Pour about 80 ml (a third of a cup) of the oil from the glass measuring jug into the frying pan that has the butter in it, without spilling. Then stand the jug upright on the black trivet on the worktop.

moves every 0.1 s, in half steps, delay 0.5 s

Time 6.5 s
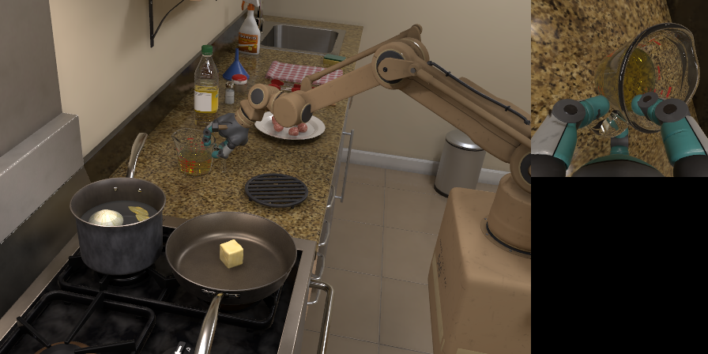C530 R474686619440579512478469592029t500477620i523513620m478513620e578594552

Ri495497498
Rt500506497i494496496m506496496
Rt500514492i482490486m517490486
Rt500520486i474485474m526485474
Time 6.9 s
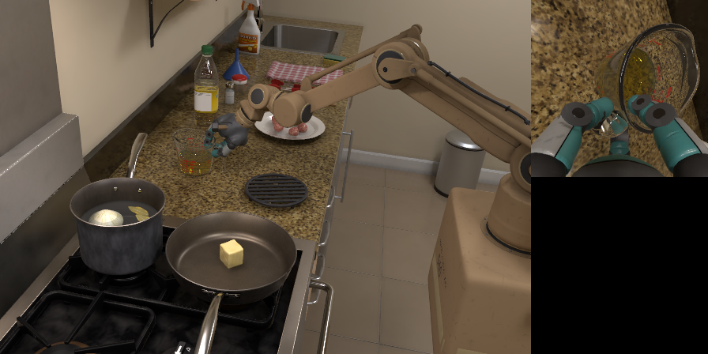C530 R474686619440579512478469592020t500482620i519511623m481511623e578594552

Ri476486476
R500492500t500515489i481489483m520488482
R502486499t500513491i482490485m519489484
R502480499t500515489i480488482m521488481
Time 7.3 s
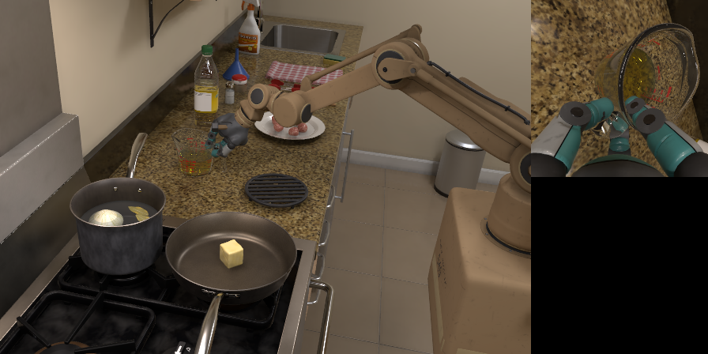C530 R474686619440579512478469592014t500482619i515509623m485509623e578594552

R504472499t500517487i477487478m523487478
R501466497t500519485i475486474m525486474
R504460499499500504500
R504464499
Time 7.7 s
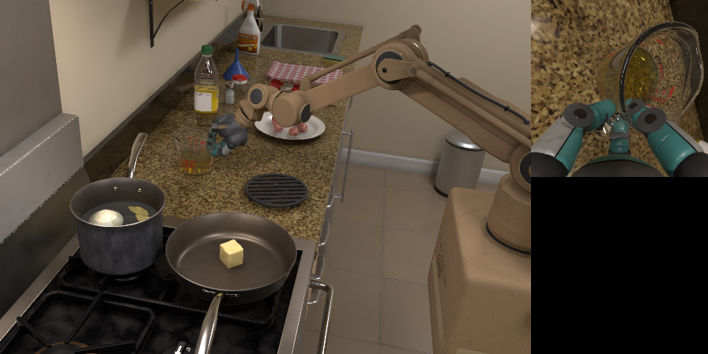C530 R474686619441580512478469592008t500485618i512507621m488507621e578595552

R504472499
R501482497
hold
hold
